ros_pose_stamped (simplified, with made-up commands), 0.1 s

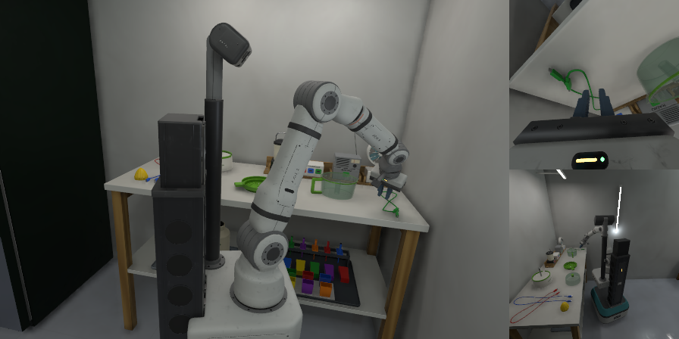R 563 265 63, 28 45 -85, -66 73 17, 18. Base. Camera -70 -689 452, 13 95 -30, 99 -12 6
pose: {position: {x: 0.5629, y: 0.2654, z: 0.0632}, orientation: {x: -0.326, y: 0.905, z: 0.172, w: 0.214}}
gripper: {position: 0.0176}
base: {forward: 0.0000, left: 0.0000, turn_left: 0.000}

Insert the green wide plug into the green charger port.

pose: {position: {x: 0.5666, y: 0.2636, z: 0.0613}, orientation: {x: -0.324, y: 0.913, z: 0.154, w: 0.195}}
gripper: {position: 0.0206}
base: {forward: 0.0002, left: 0.0000, turn_left: 0.000}
